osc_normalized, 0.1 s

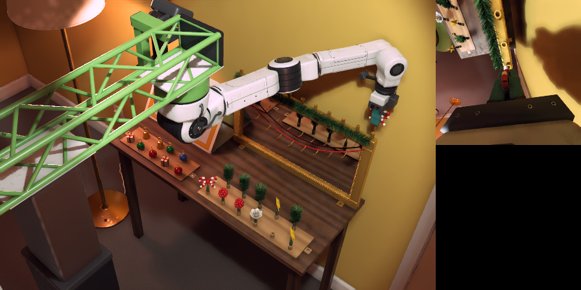R 938 -297 443, 0 -1 -100, 100 0 0, 12. Base. Camera -389 -743 1545, 55 48 -69, 65 -76 0

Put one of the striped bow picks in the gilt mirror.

[0.001, 0.001, -0.010, 0.000, 0.000, 0.000, 1.00, 0.000, 0.000, 0.000]
